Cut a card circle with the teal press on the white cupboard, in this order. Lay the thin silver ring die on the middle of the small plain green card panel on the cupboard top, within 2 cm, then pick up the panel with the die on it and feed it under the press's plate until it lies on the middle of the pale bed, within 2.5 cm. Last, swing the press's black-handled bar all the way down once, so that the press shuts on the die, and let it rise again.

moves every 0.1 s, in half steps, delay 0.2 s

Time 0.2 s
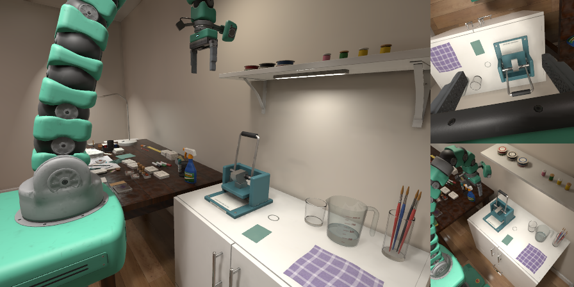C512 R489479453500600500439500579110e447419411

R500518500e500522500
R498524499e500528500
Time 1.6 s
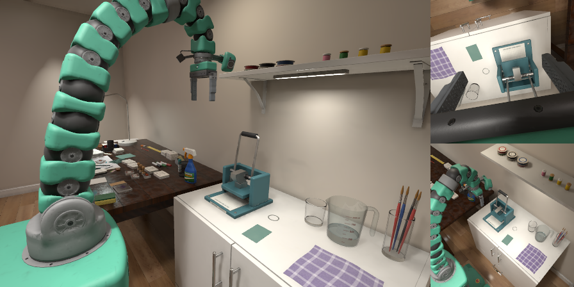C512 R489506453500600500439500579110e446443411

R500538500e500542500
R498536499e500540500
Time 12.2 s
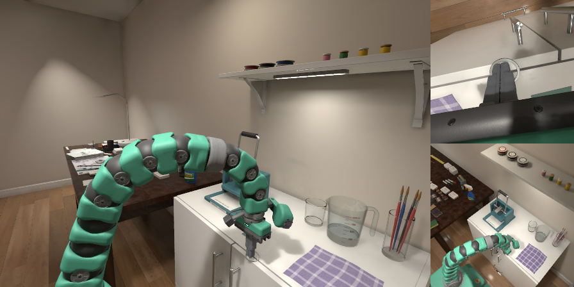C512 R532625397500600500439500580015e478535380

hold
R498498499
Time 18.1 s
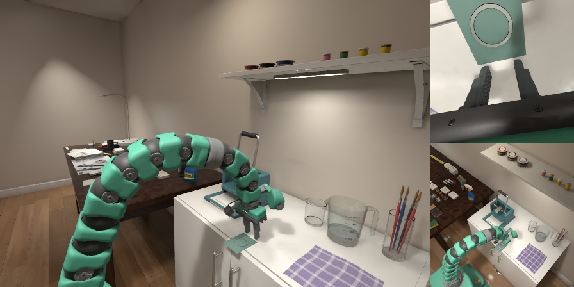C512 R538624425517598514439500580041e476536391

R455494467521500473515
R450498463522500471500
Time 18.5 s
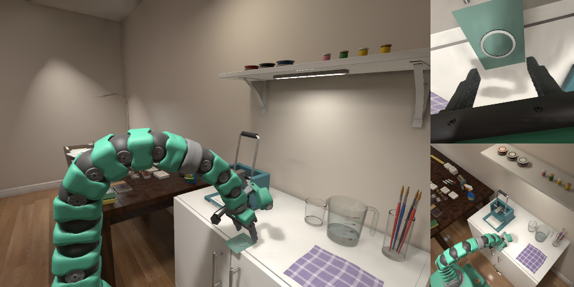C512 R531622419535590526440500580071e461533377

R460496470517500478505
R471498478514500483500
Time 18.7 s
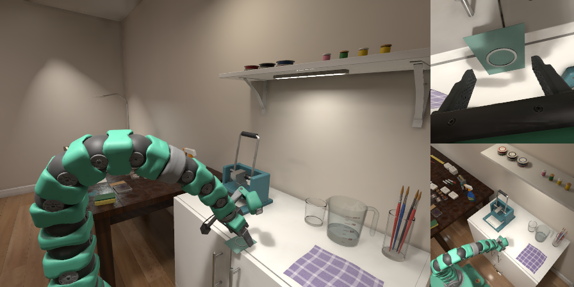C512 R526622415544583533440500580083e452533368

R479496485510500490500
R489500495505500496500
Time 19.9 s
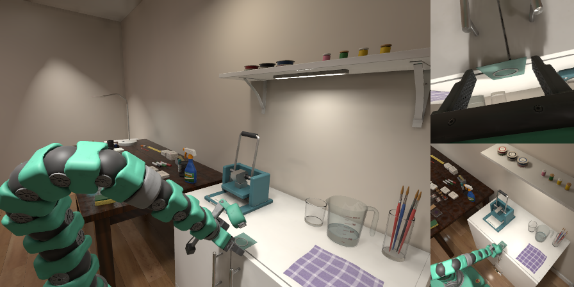C512 R519626410556572542440500580082e444539356

R498498499500500500497
hold
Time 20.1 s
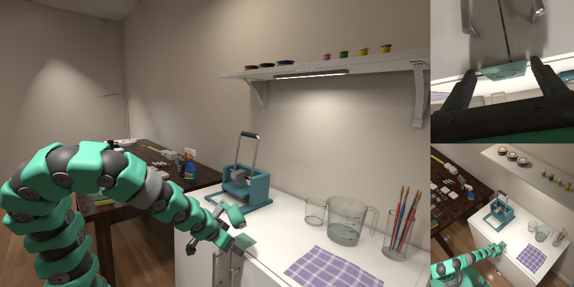C512 R519627410556572542440500580079e445539357

R500498500500500500497
hold
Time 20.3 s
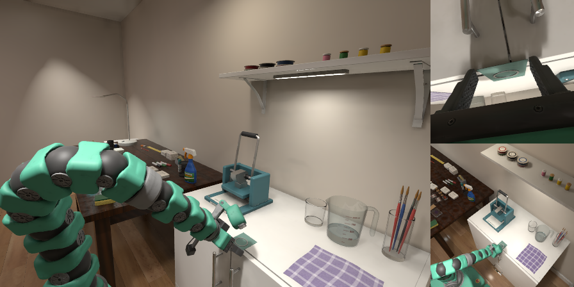C512 R519627410556572542440500580076e444539356

R500498500500500500497
hold
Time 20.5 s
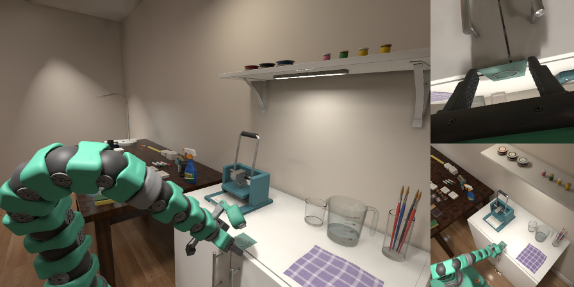C512 R519627410556572542440500580073e444539356

R500498500500500500497
hold
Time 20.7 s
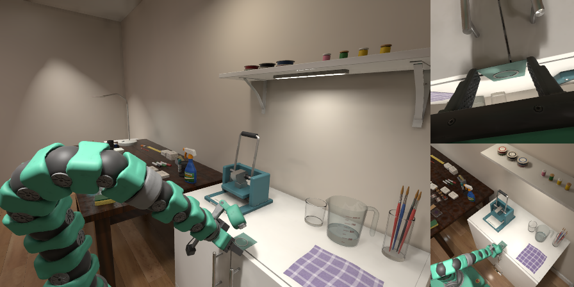C512 R519627410556572542440500580070e445539356

hold
R501490503500500500496
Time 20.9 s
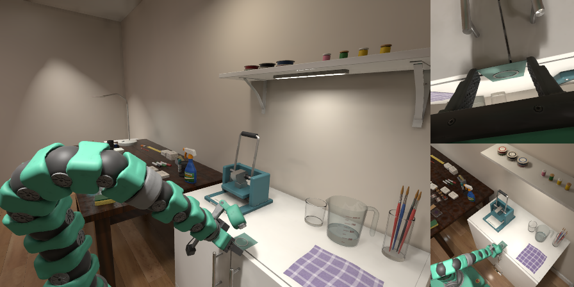C512 R519627410556572542440500580070e445539357

R504480505500500500508
R507468507
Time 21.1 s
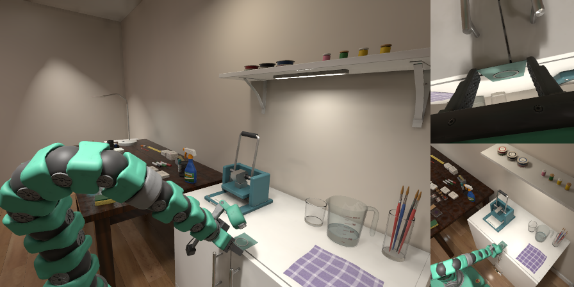C512 R519626410556572542440500580069e445539357

R507460515
R497460529
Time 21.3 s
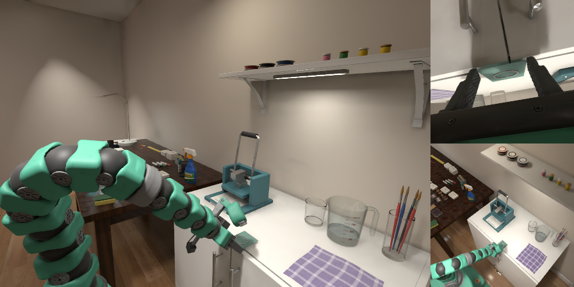C512 R519624411556572542440500580069e444539357

R481468545
R470480555
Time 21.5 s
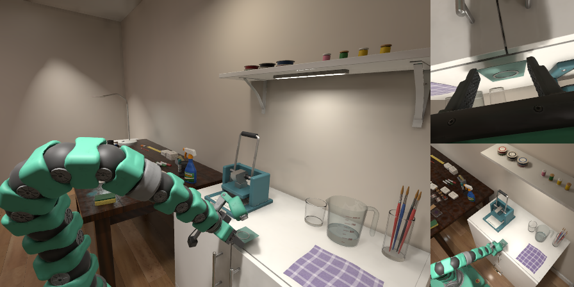C512 R520620413556572542440500580070e443537358

R460490558
R458498558
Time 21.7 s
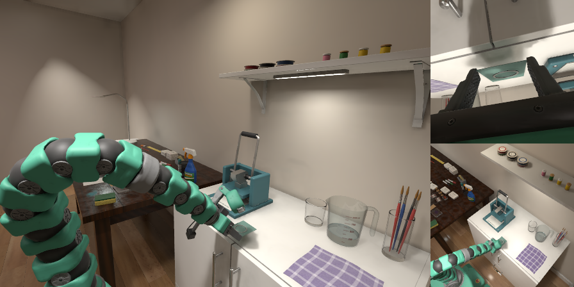C512 R518617418556572541440501580070e441534362

R458500558
R458500558
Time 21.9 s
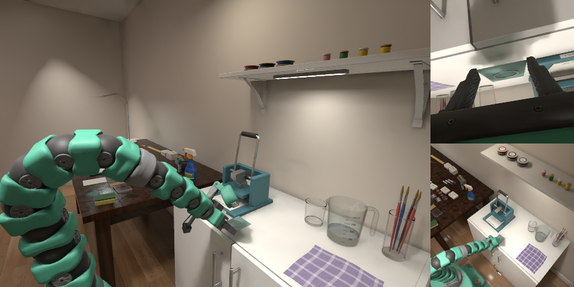C512 R513616424556572541440501580070e437533368

R457498560
R459498559
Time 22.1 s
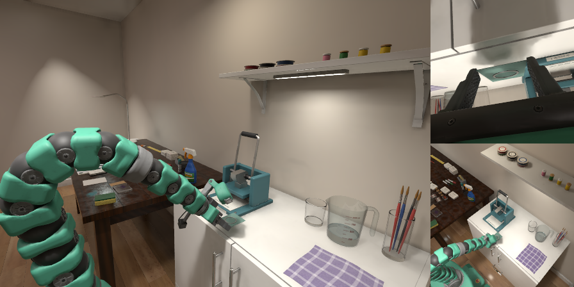C512 R509617431556572541440501580070e434532374

R461498561
R463498562
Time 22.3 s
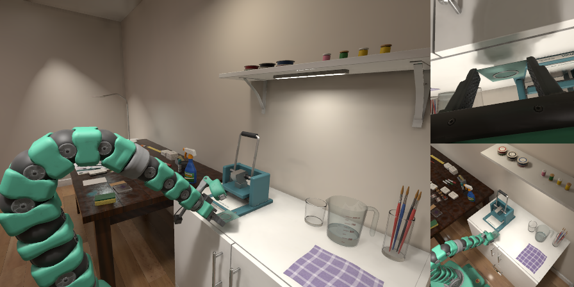C512 R504617437556572541440501580070e430532380

R467498562
R472498566
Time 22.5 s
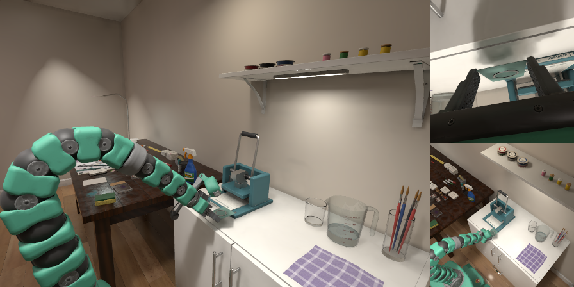C512 R500617444556572542440501580070e426532386

R481498567
R494500566
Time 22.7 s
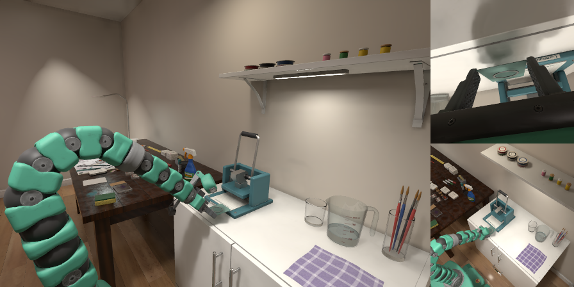C512 R497617451556572542440501580070e422533392

R508498563
R520498552
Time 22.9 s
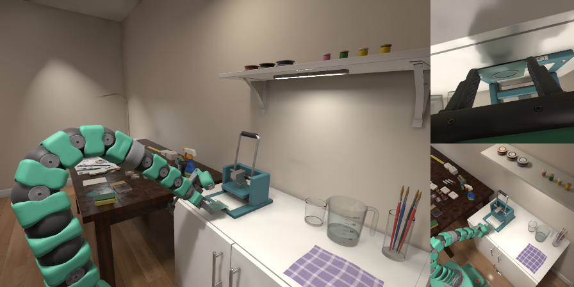C512 R495617458556572541440501580070e420533399

R526498537
R524498521
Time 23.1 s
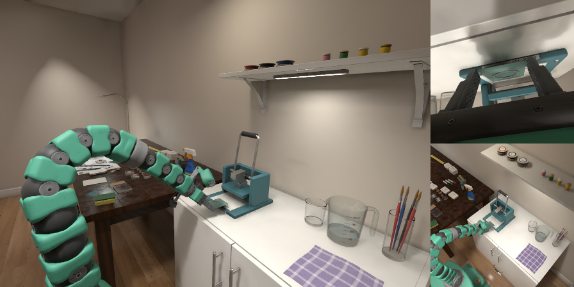C512 R496617465556572541440501580070e421534405

R519496515
R510496507
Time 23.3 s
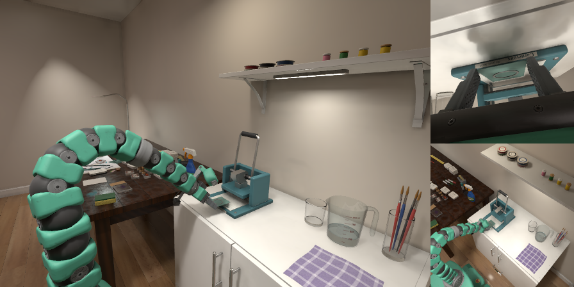C512 R499617468556572542440500580070e423535409

hold
hold
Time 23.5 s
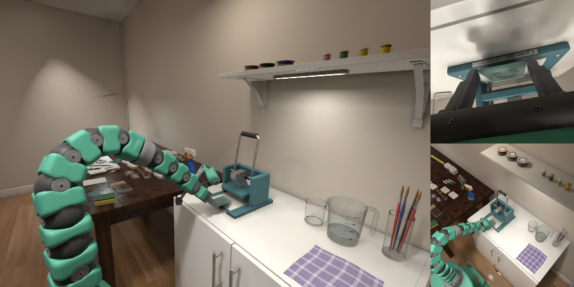C512 R501617469556572542440500580070e425535410

hold
R507498505
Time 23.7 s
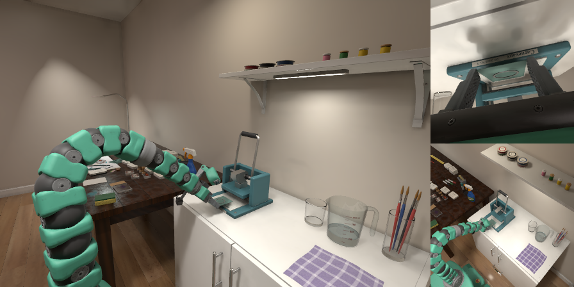C512 R501617469556572542440500580070e426535410

R515498510
R524498519
R530498523
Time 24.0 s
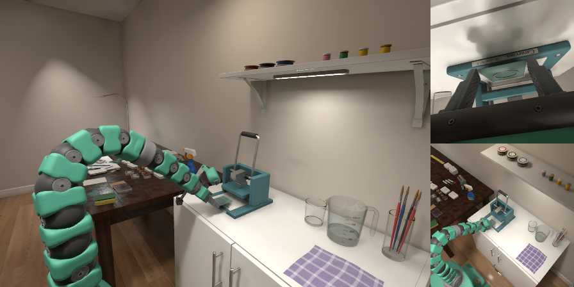C512 R501617470556572542440500580070e426535411

R538500529
R545500533
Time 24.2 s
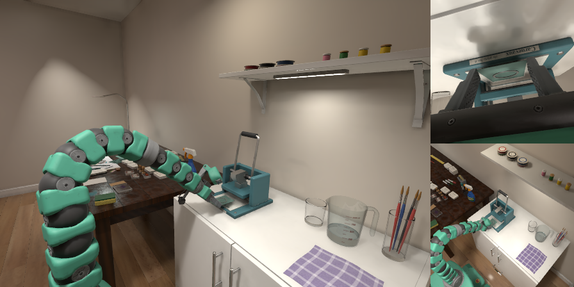C512 R504617471556572542440500580070e428536412

R548500536
R545500533
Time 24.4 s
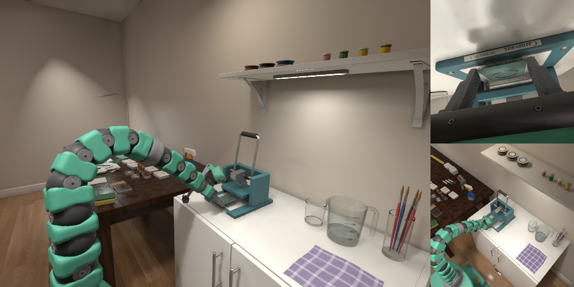C512 R508617475556572542440500580070e432536415

R542502531500500500500
R538500529
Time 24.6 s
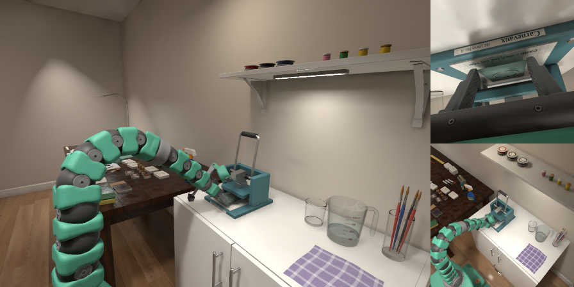C512 R513618479555572542440500580070e437537419

R528502519499500502500
R516504511497500505500
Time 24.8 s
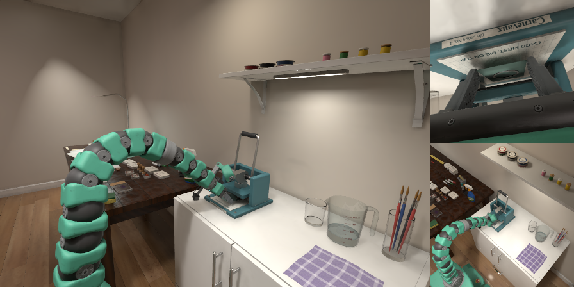C512 R517618482555572541440500580070e441539422

R505506503497500505500
R500504500498500503512
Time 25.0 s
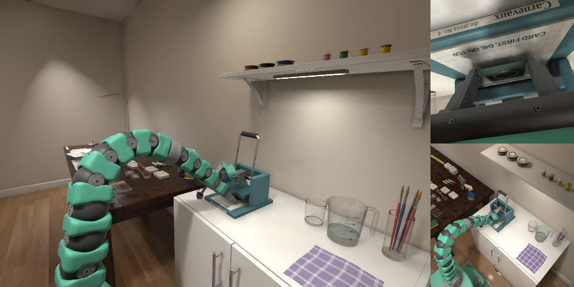C512 R521619484555573541440500580070e445540424

R498500499499500502500
hold
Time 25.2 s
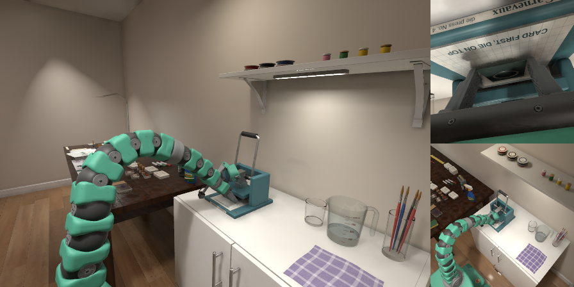C512 R522620485553575540440500580070e447540425

hold
hold
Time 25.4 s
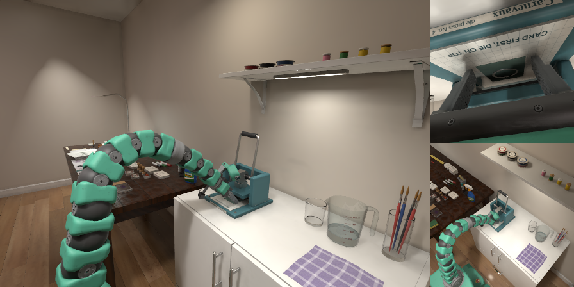C512 R522620485553575540440500580082e447540425

hold
R485488490
R470474477502502501500
R462450471508506503500
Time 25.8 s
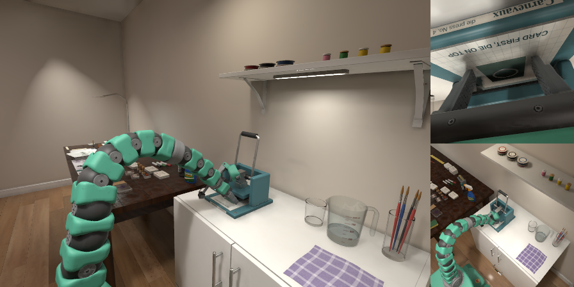C512 R522620485553575540440500580082e447540425

R462436474513514506497
R477428487520520509500
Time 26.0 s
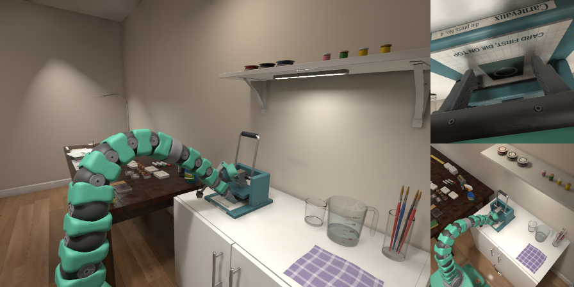C512 R519617483553575540440500580082e444538422

R497432501525524513497
R510436510527526514500
